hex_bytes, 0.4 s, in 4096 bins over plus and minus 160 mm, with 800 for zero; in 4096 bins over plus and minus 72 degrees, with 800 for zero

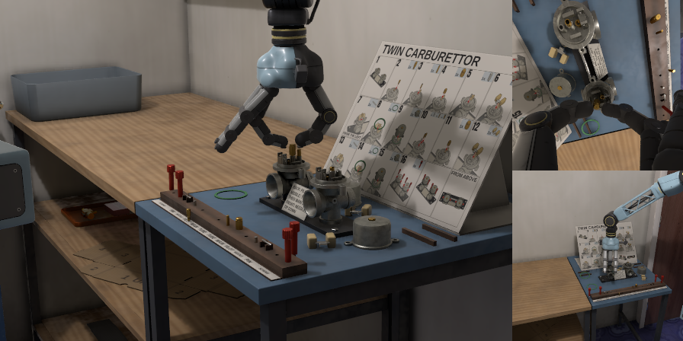R 53 319 1464, 0 100 0, -99 0 -12, 12, tips 0 -19 158, 30 124 157, 0 16 160, -30 120 161. Base. Camera 1232, -1 24 97, 100 3 0

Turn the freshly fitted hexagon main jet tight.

80F7F98127FF801835F998008437FF8008008008007BF80180080F7FC800800800
